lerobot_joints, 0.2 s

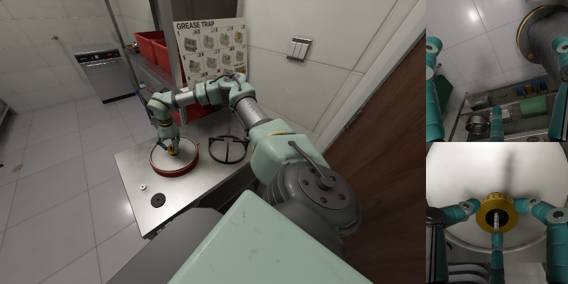R joints 93 41 -107 84 -112 89 -34, 558 -275 81, 0 0 -100, -63 -78 0, 52, tips 0 -33 146, 29 17 146, -30 18 146. L joints 105 64 -85 117 -122 130 -83, 404 331 271, 0 0 -100, 0 -100 0, 142, tips 0 82 147, 71 -41 147, -71 -41 147. Torso joints 361. Base. Head -47 45. Camera 82 -59 599, 49 -52 -70, -73 -69 0
{"right_j1.pos": 92.9, "right_j2.pos": 40.9, "right_j3.pos": -107.5, "right_j4.pos": 84.3, "right_j5.pos": -112.4, "right_j6.pos": 88.8, "right_j7.pos": -34.5, "right_grip.pos": 36, "right_thumb_x.pos": 0.0, "right_thumb_y.pos": -33.2, "right_thumb_z.pos": 146.4, "right_index_x.pos": 28.8, "right_index_y.pos": 16.8, "right_index_z.pos": 146.0, "right_middle_x.pos": -29.9, "right_middle_y.pos": 17.8, "right_middle_z.pos": 146.1, "left_j1.pos": 105.2, "left_j2.pos": 64.2, "left_j3.pos": -85.0, "left_j4.pos": 116.6, "left_j5.pos": -122.5, "left_j6.pos": 130.0, "left_j7.pos": -82.5, "left_grip.pos": 100, "left_thumb_x.pos": 0.0, "left_thumb_y.pos": 82.0, "left_thumb_z.pos": 146.6, "left_index_x.pos": 71.1, "left_index_y.pos": -41.1, "left_index_z.pos": 146.5, "left_middle_x.pos": -71.1, "left_middle_y.pos": -41.0, "left_middle_z.pos": 146.5, "t1.pos": 361.2, "forward.pos": 0.0, "left.pos": 0.0, "turn_left.pos": 0.0, "pan.pos": -46.6, "tilt.pos": 44.6}

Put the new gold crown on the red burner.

{"right_j1.pos": 93.1, "right_j2.pos": 40.9, "right_j3.pos": -107.5, "right_j4.pos": 84.4, "right_j5.pos": -112.4, "right_j6.pos": 89.0, "right_j7.pos": -34.5, "right_grip.pos": 39, "right_thumb_x.pos": 0.0, "right_thumb_y.pos": -35.7, "right_thumb_z.pos": 146.4, "right_index_x.pos": 31.2, "right_index_y.pos": 18.0, "right_index_z.pos": 146.1, "right_middle_x.pos": -32.2, "right_middle_y.pos": 19.0, "right_middle_z.pos": 146.2, "left_j1.pos": 105.2, "left_j2.pos": 64.1, "left_j3.pos": -85.0, "left_j4.pos": 116.5, "left_j5.pos": -122.5, "left_j6.pos": 130.0, "left_j7.pos": -82.6, "left_grip.pos": 100, "left_thumb_x.pos": 0.0, "left_thumb_y.pos": 82.0, "left_thumb_z.pos": 146.6, "left_index_x.pos": 71.1, "left_index_y.pos": -41.1, "left_index_z.pos": 146.5, "left_middle_x.pos": -71.1, "left_middle_y.pos": -41.0, "left_middle_z.pos": 146.5, "t1.pos": 361.1, "forward.pos": 0.0, "left.pos": 0.0, "turn_left.pos": 0.0, "pan.pos": -46.5, "tilt.pos": 44.6}
